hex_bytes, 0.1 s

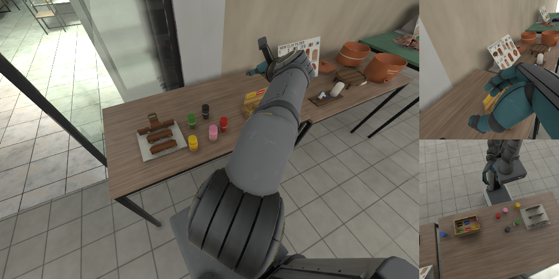R 149 285 502, -54 59 60, 76 3 65, 44, tips 13 11 104, 18 68 105, 3 68 105. Base. Camera 702, 0 80 60, 100 0 0

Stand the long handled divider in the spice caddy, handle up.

9257E19709097206CA741800800800800800800800800800800800800
